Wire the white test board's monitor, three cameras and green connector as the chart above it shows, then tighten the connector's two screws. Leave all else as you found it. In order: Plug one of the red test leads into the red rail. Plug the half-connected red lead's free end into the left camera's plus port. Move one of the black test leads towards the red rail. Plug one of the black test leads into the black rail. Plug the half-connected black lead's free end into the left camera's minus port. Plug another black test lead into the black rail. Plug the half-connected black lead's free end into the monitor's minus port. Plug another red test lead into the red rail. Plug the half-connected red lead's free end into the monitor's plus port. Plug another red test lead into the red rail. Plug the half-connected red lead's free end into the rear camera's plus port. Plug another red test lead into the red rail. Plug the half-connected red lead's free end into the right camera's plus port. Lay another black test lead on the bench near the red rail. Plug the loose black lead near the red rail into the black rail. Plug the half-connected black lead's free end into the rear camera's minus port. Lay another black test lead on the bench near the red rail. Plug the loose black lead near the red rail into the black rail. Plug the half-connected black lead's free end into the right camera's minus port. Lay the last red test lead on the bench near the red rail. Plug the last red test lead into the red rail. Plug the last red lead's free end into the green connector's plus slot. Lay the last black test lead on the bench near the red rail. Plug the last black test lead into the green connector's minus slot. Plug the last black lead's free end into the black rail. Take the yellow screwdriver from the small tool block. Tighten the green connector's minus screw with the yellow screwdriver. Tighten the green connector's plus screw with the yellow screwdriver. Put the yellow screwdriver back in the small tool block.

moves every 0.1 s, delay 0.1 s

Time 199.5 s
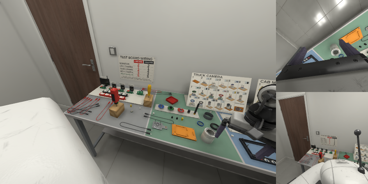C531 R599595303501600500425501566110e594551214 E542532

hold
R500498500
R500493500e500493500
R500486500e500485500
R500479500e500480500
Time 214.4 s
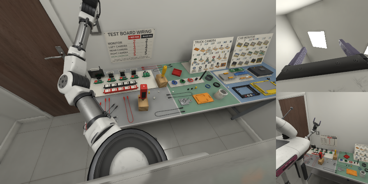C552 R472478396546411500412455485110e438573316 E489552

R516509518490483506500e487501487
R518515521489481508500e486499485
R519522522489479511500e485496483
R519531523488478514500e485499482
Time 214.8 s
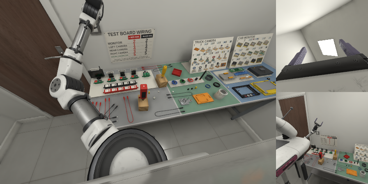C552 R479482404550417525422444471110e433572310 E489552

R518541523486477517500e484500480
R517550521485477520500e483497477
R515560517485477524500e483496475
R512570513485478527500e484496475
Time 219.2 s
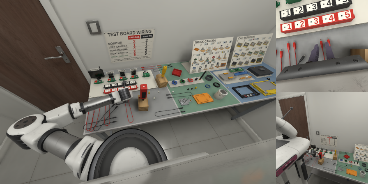C552 R474655359485584553596500527022e413586275 E489552

R497517504
R500511502
R500506501
R500504500
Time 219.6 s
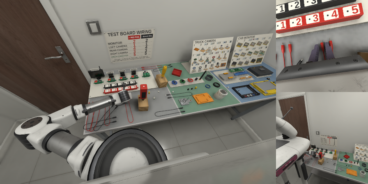C552 R473662361485584553596500527022e414590275 E489552

R500504499
hold
hold
R500501500499500500478
hold
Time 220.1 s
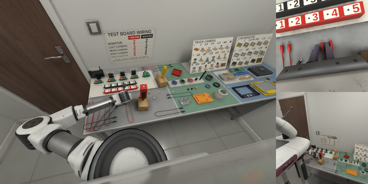C552 R473663361485583553596500527022e414591275 E489552

hold
hold
hold
R500500501
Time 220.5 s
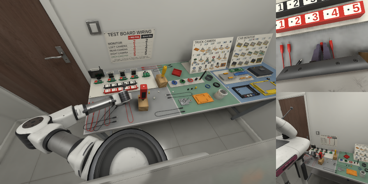C552 R473663361485584552596500527009e414590276 E489552

hold
hold
hold
R500489500
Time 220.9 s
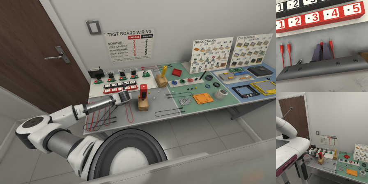C552 R473663361485584552596500527008e414590276 E489552

R499476500499499499500
R498464501494495498500
R497456502489491497500
R497451504485487495500
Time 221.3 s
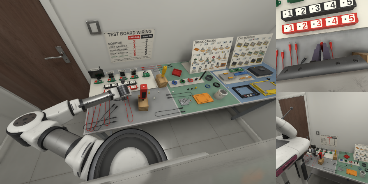C552 R472651361485587547595500532008e413584276 E489552

R496448504482485492500
R496446504480483490500
R497445504480483489500
R498445504481483488500
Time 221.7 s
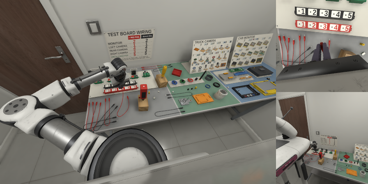C552 R471628363489598518585499553008e416571284 E489552

R497445503482483487500
R497445503483483486500e509482512
R497445504484483485500e511473510
R497445504485483484500e511470507
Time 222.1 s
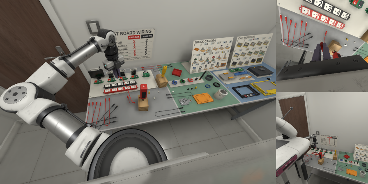C552 R470603364509599492569500572008e420562291 E489552

R497445504487483483500e509478506
R498447504488483482500e507488506
R498451502489484483500e505493504
R501459491492487485500e498496494
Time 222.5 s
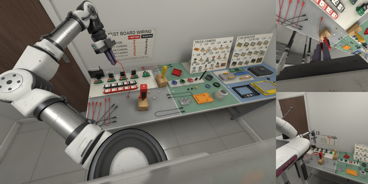C552 R470579365538590479549500587008e424553294 E489552

R505468479494489488500e491497483
R507479473497488493500
R508488472499486497500
R508494472500485499500e484503464
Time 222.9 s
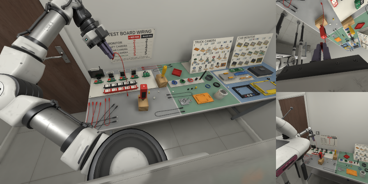C552 R472566356554582482532500595008e421551287 E489552

R508496472500485500500e486503463
R508499472500485500500e489499461
R508503472500485499500e491498458
R507506472500485499500
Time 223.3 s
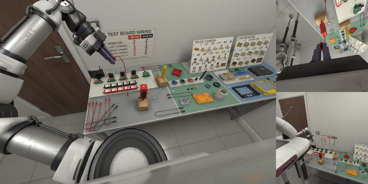C552 R476565342557582497506500600008e414550265 E489552

R507508471500486500500
R507516470500486500500e495507455
R504525472500485499500e497510452
R495536486501483496500e497520455
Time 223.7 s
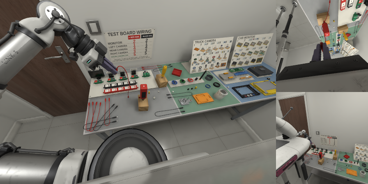C552 R479571331556582508487499599008e412552251 E489552

R485545502501480494500e498526463
R476547515502479492500e498532469
R471544524504478491500e499534476
R468538531506479491500e500530485
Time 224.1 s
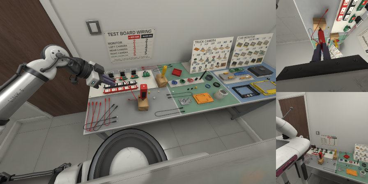C552 R470592335559574531454500589008e411567232 E489552

R467533537506480492500e499527492
R466531540506480493500e498527501
R467532540506482494500
R468535538506485495500e499525509
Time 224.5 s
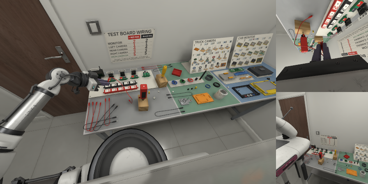C552 R457605349556565551433500574008e411576230 E489552

R469537537505488496500e499523514
R470539536504490498500e499524518
R472541534503492499500e500526521
R476542529502493499500e502527519
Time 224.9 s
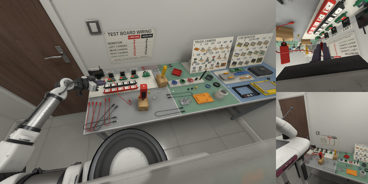C552 R444621365550558564421500562008e410587236 E489552

R480541524502495499500e504527516
R487540516502497500500e505525512
R492538509501498500500e505521509
R497531504
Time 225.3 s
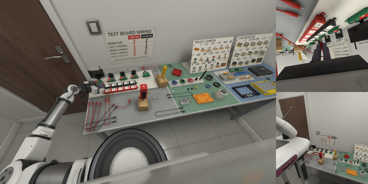C552 R436639374547555569417500556008e412600243 E489552

R499524502
R500513501
R500504500
hold
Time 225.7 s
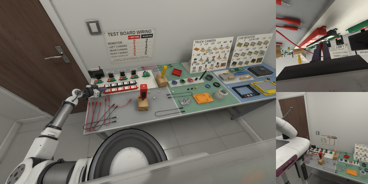C552 R436647375547555569417500556008e414606244 E489552

hold
hold
R501503499
R501506499
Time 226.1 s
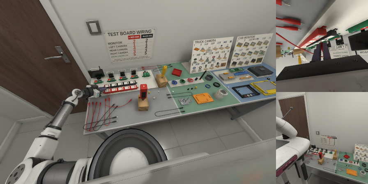C552 R436647375547555569417500556008e414606244 E489552

R501506499
R500505500
R500504500
R500504500
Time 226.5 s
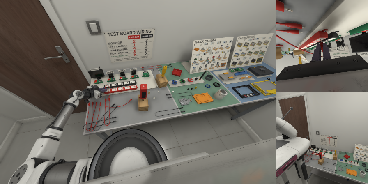C552 R436650375547555569417500556008e414608244 E489552

hold
hold
R500502500
hold
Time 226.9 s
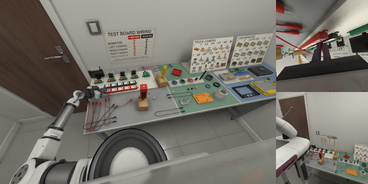C552 R436650375547554570417500556008e415609244 E489552

hold
R500503500
R500504500
R500506500
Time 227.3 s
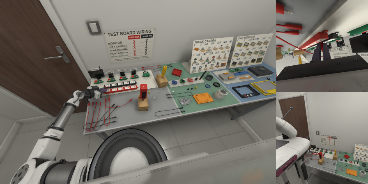C552 R436651375547554570417500556008e415609244 E489552

R500507500
R500508500
R500508501
R500509501
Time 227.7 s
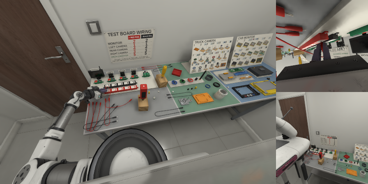C552 R436651375547553570417500556008e415610244 E489552

R500510501
R500510501
hold
hold
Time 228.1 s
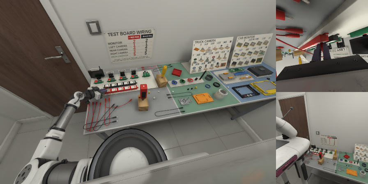C552 R436652375547554570417500556008e416611245 E489552

hold
R500502500
R500499500e496490501
R500498500e497492501
hold
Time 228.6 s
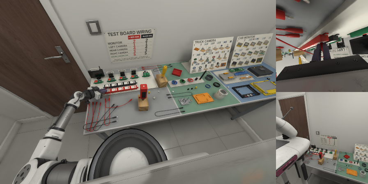C552 R436652375547554570417500556008e415609244 E489552

hold
hold
R499499500501500500511
hold
hold
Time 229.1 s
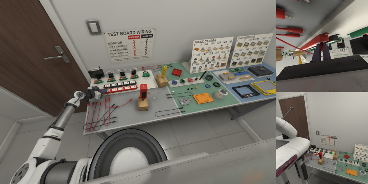C552 R436652375547555569417500556008e415609245 E489552

hold
hold
hold
hold
R495492493
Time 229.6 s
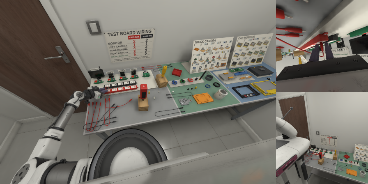C552 R436652375547555570417500556019e415609244 E489552

R490482486
R488468482
R490458483499499500503e494475482
R495454488497495501500e491460484
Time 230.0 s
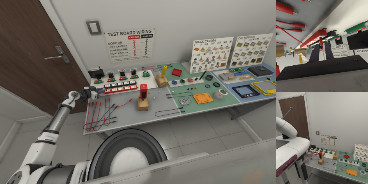C552 R432642369546555570417499556019e413603237 E489552

R502458493495491503500e490447490
R508473495492485504500
R513489495489481505500
R515497495488480504500
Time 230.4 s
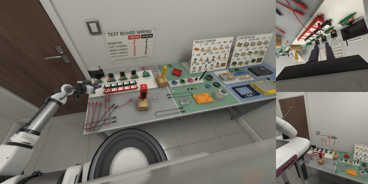C552 R433628366534562571410500543022e410583234 E489552

R514499495487480503500e506432524
R514499494486479502500e505460522
R515498495486477501500e505474527
R515498495485475500500e503484531
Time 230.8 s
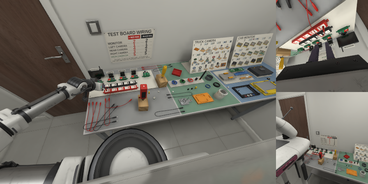C552 R439627363509577563401500514022e412555243 E489552

R515498495485475499500e502494533
R515499494485475497500e504494535
R516499494485475496500e503502536
R516499494485476495500e503505535
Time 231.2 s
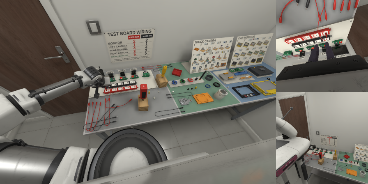C552 R446626361490589545403500477022e413550256 E489552

R516500494485476493500e506500533
R516501494486476492500e508496530
R516501494487476491500e507499526
R516502494488476490500e505501520
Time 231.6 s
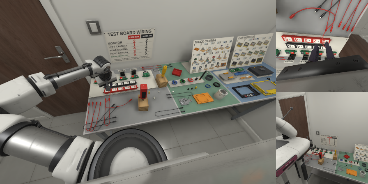C552 R453626358487597520418500443022e415550271 E489552

R516502494489476489500
R517503494490476488500
R517503494492476487500
R516503494493476486500
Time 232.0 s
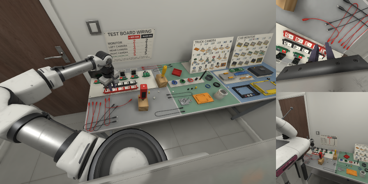C552 R460626355500600500444500417022e417552278 E489552

R516503494494476486500e495512495
R517504495495476485500e494511490
R517504495497476485500
R516504495498476484500
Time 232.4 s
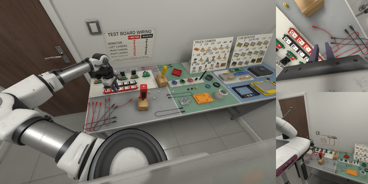C552 R468628353522597495478500403022e415558276 E489552

R517503495500476484500
R517503495502476484500
R517503495503476485500e492516467
R515505495504476485500e494515465
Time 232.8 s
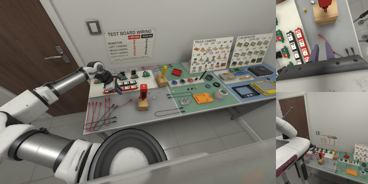C552 R476630351547588510519501402022e410568262 E489552

R512509496505477485500
R509513497507477485500
R505517499508476486500
R503523500508477488500
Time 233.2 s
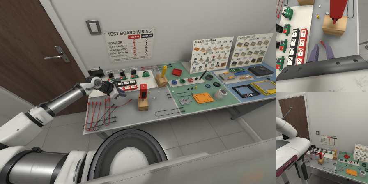C552 R480633349556576532549500413022e409574250 E489552

R501529500508480490500e502518475
R501530500507485493500e502515485
R501527499504493496500e502515495
R501520499
